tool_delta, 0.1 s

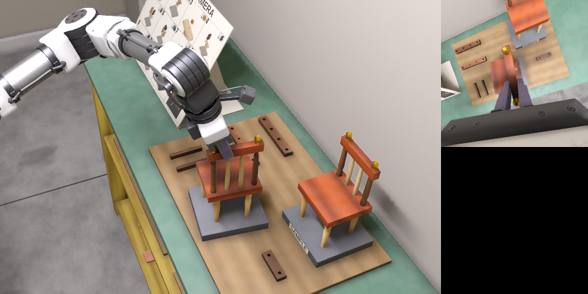R 24 760 772, 32 94 13, 28 4 -96, 15. Base. Camera 1020, 1 70 72, 100 -2 0

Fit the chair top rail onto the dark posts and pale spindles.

R501499501500500500485
